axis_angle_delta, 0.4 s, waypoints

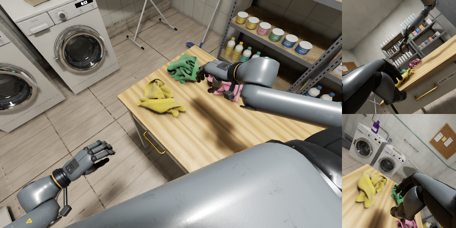R 440 -300 1005, 21 6 -98, 94 25 22, 40, tips 17 19 124, 26 75 125, 6 75 125, -15 75 121. L 354 131 882, 26 -63 -73, -30 67 -68, 29, tips 17 -24 124, 26 -70 125, 6 -70 125, -15 -70 121. Base. Head -22 60. Camera 112 -25 1484, 46 -19 -87, -37 -93 0

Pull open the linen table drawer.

right position: 0.0 0.0 0.0; gripper: 4.0; thumb: 0.0 0.0 0.0; index: 0.0 0.0 0.0; middle: 0.0 0.0 0.0; ring: 0.0 0.0 0.0
left position: 0.9 -10.6 -12.0; rotation: -0.85 -0.39 -0.35 5.7; gripper: 2.9; thumb: 0.0 0.0 0.0; index: 0.0 0.0 0.0; ring: 0.0 0.0 0.0
base: 0.0 0.0 0.0
